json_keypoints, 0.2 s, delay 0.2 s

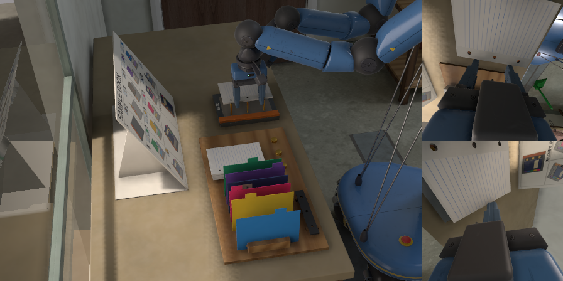R 616 -98 83, 64 4 -77, 77 0 64, 0. L 615 34 80, 0 -2 -100, -100 -1 0, 60. Base. Camera 877 1413 1109, -8 -76 -64, -99 14 -5
{"right": {"points": [538.8, -103.3, 175.1, 607.9, -98.0, 76.6, 623.3, -98.0, 89.4]}, "left": {"points": [615.9, 36.6, 200.3, 575.2, 33.5, 80.5, 655.7, 34.0, 80.2]}, "base": [0.0, 0.0, 0.000]}

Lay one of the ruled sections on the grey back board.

{"right": {"points": [538.0, -101.2, 166.1, 607.1, -94.2, 67.8, 622.5, -94.2, 80.6]}, "left": {"points": [615.3, 34.1, 191.4, 574.8, 29.7, 71.6, 655.0, 29.8, 71.3]}, "base": [0.0, -0.1, 0.000]}
